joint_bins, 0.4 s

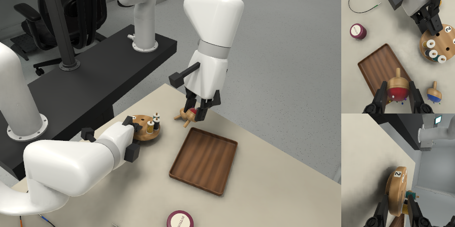R joints 87 -96 -95 132 -41 67 -166, 434 -232 58, -18 85 -49, -10 48 87, 35. L joints 20 32 23 86 6 50 -80, 561 -116 140, 2 -37 -93, -91 38 -17, 39. Camera 759 -596 626, -35 62 -70, 84 54 5

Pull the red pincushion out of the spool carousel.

129 136 125 128 118 126 129 100 119 167 133 77 144 152 125 83
